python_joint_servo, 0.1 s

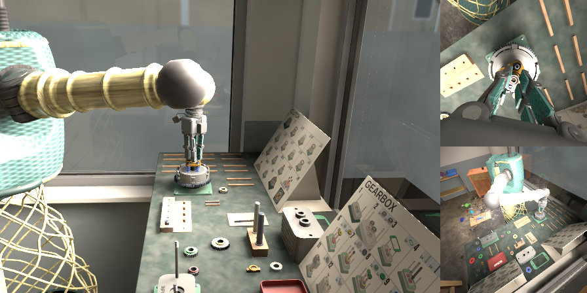R joints 112 61 61 125 -87 -76 -46, 589 -269 133, -1 0 -100, 96 29 -1, 17. Torso joints 694. Base. Camera -70 -1436 640, 52 79 -33, 84 -54 3
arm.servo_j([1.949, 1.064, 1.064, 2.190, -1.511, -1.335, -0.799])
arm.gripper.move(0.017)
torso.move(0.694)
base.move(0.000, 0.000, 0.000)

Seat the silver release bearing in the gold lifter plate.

arm.servo_j([1.944, 1.064, 1.059, 2.191, -1.518, -1.329, -0.797])
arm.gripper.move(0.008)
